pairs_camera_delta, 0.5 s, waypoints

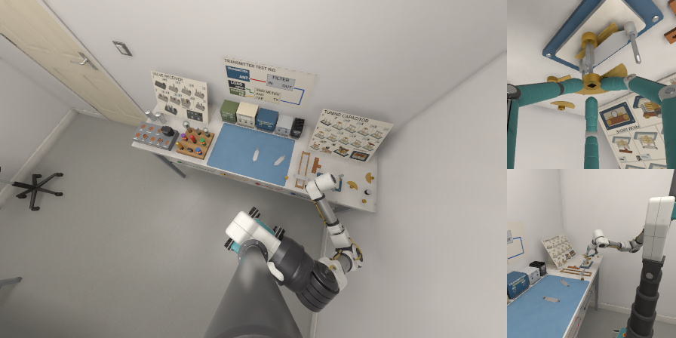R 511 63 1051, 56 1 83, 0 -100 1, 20, tips 0 -18 199, 16 9 199, -11 6 198. Base. Camera 1104, 0 -36 -93

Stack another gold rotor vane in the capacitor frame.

position x=+0 y=+12 z=+31 rotation rx=+0.0 ry=+0.0 rz=-0.1 grip=-15 thumb thumb_x=+0 thumb_y=+3 thumb_z=-1 index index_x=-5 index_y=-3 index_z=-1 middle middle_x=+0 middle_y=+0 middle_z=+0 | base forward=+0 left=+0 turn_left=+0.0
